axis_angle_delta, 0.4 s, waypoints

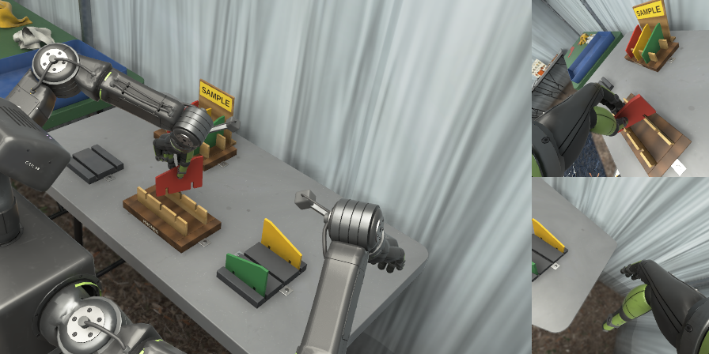R 418 -444 243, 0 -1 -100, 100 -1 0, 96, tips 15 -12 123, 21 106 124, 4 106 125, -13 107 122, -28 104 102. L 483 82 146, 1 3 -100, -36 -93 -3, 0, tips 15 -38 124, 24 -53 125, 5 -54 125, -10 -43 56, -22 -42 51. Base. Camera -253 -701 945, 65 47 -60, 64 -76 11

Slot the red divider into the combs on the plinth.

right position: 0.0 0.0 0.0; rotation: 0.57 -0.06 0.82 0.6
left position: -0.3 5.5 -0.3; rotation: -0.01 0.03 1.00 14.6; gripper: 0.0; thumb: 0.2 -2.1 -0.9; index: -0.3 1.1 -0.5; middle: 0.0 1.0 -0.5; ring: 0.0 0.0 0.0; little: 0.0 0.0 0.0
base: 0.0 0.1 0.0
